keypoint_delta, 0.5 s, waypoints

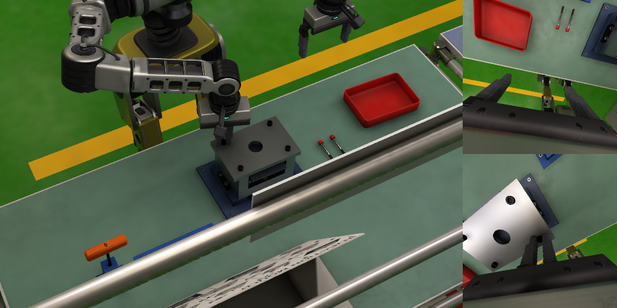R 7 1307 1031, 0 100 0, -99 0 -14, 11. L 250 1243 1282, 0 100 0, -89 0 -47, 110. Base. Camera 2374, 2 80 60, 100 -2 0

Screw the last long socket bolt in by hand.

R501500500478500479518500521 L500500500496500498504500502
